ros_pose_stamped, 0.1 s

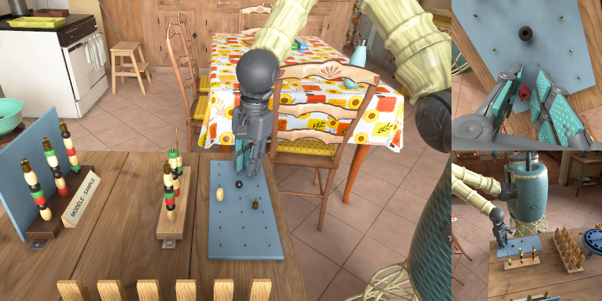R 490 -297 23, 0 0 -100, 71 -70 0, 23. Camera 613 266 427, -10 -84 -54, -100 9 4
pose: {position: {x: 0.4903, y: -0.2971, z: 0.0234}, orientation: {x: 0.922, y: 0.387, z: 0.002, w: 0.001}}
gripper: {position: 0.0228}

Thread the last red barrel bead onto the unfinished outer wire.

pose: {position: {x: 0.4908, y: -0.2974, z: 0.0217}, orientation: {x: 0.922, y: 0.387, z: 0.002, w: 0.001}}
